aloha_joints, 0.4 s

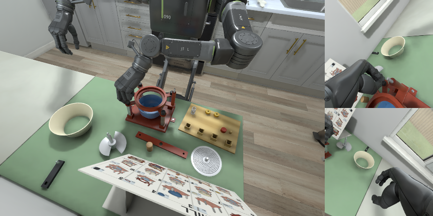R joints 122 88 -111 125 71 -67 41, 413 -374 231, 0 0 -100, 100 -1 0, 34, tips 15 22 124, 24 71 125, 7 71 125, -10 40 66, -22 39 60. L joints 81 17 -87 94 46 -63 54, 524 -63 136, 6 -4 -100, -86 50 -7, 0, tips 14 -45 121, 25 -50 126, 4 -51 125, -10 -42 60, -21 -41 54. Torso joints 271. Base. Camera 866 191 562, -62 -19 -76, -32 95 3
[1.419, 0.301, -1.510, 1.643, 0.811, -1.104, 0.940, 0.00, 0.014, -0.045, 0.121, 0.025, -0.050, 0.126, 0.004, -0.051, 0.125, -0.010, -0.042, 0.060, -0.021, -0.041, 0.054, 2.125, 1.543, -1.939, 2.184, 1.244, -1.161, 0.721, 0.35, 0.015, 0.022, 0.124, 0.024, 0.071, 0.125, 0.007, 0.071, 0.125, -0.010, 0.040, 0.066, -0.022, 0.039, 0.060, 0.271, 0.000, 0.000, 0.000]

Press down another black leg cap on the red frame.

[1.396, 0.305, -1.521, 1.641, 0.786, -1.089, 0.945, 0.00, 0.013, -0.048, 0.120, 0.024, -0.049, 0.125, 0.004, -0.050, 0.125, -0.010, -0.042, 0.060, -0.021, -0.041, 0.054, 2.125, 1.541, -1.939, 2.182, 1.245, -1.160, 0.720, 0.35, 0.015, 0.022, 0.124, 0.024, 0.071, 0.125, 0.007, 0.071, 0.125, -0.010, 0.040, 0.066, -0.021, 0.039, 0.059, 0.270, 0.000, 0.000, 0.000]
